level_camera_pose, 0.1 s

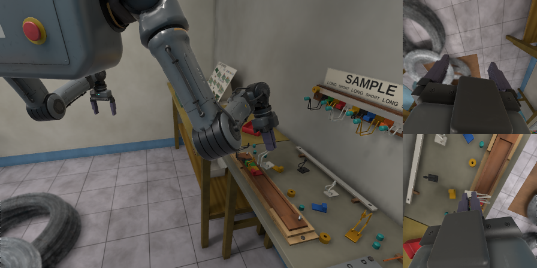R 264 408 689, 31 92 -25, -69 4 -72, 9. L -525 430 1087, 0 100 0, 99 0 -15, 94. Base. Camera 1387, 0 46 89, 100 0 0
R566602422531592475431504428009 L369608522500600500599500485094 B500500500

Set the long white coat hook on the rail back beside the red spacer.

R559604418531589468418508444000
